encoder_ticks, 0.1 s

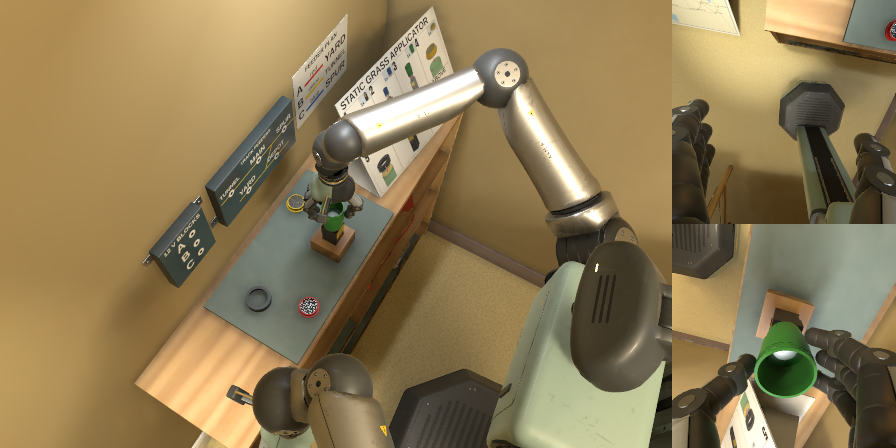R joints 126 27 -124 92 -73 29 133, 578 -199 183, 2 -2 -100, 96 29 1, 54, tips 0 -34 145, 23 27 145, 0 37 147, -23 30 146. L joints -13 142 43 118 -77 52 -119, 409 262 346, 0 0 -100, 0 -100 0, 126, tips 0 76 145, 23 -74 147, 0 -74 147, -23 -74 147. Torso joints 672. Base. Camera 300 349 1234, 21 -43 -88, -90 -44 0
3477,2358,634,3093,1216,2381,3561,54,0,-34,145,23,27,145,0,37,147,-23,30,146,1902,3660,2535,3387,1172,2643,689,126,0,76,145,23,-74,147,0,-74,147,-23,-74,147,672,0,0,2048

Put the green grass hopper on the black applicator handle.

3509,2343,579,3100,1269,2416,3268,61,0,-38,145,23,36,146,0,39,147,-23,37,146,1902,3660,2535,3386,1171,2644,688,126,0,76,145,23,-74,147,0,-74,147,-23,-74,147,672,0,0,2048
